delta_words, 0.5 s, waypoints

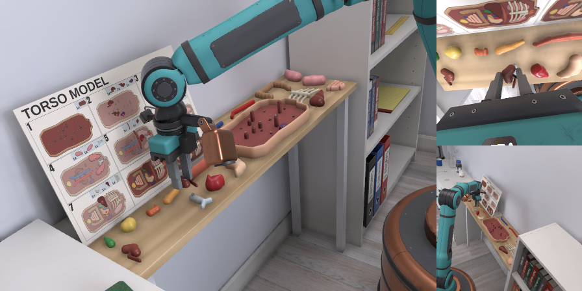R -141 478 765, 0 100 0, 51 0 86, 29. Camera 1292, -6 47 88, 99 13 0

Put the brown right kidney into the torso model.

R right 70 up 10 away 150 cw 34 close 2
